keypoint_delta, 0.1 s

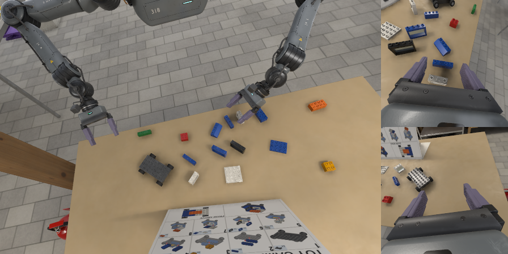R -457 647 331, 30 57 -76, -93 0 -37, 90. L 83 722 446, -73 60 -32, -40 0 92, 82. Camera 785, -14 87 47, 99 15 0

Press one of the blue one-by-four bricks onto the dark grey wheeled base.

R500500500 L498500499499500500500500500
